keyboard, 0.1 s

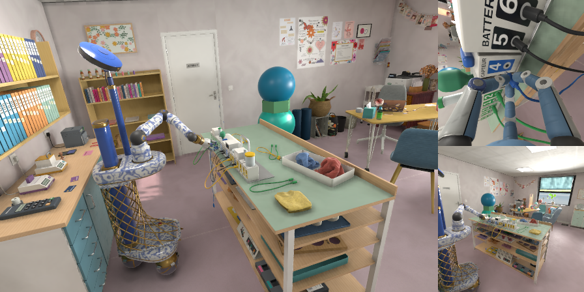R -88 736 1876, 70 58 42, -64 77 1, 9, tips 0 -10 145, 13 5 146, -13 5 145. Base. Camera 1660, -3 36 93, 100 8 0

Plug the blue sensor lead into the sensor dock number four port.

> d1 f2 x9
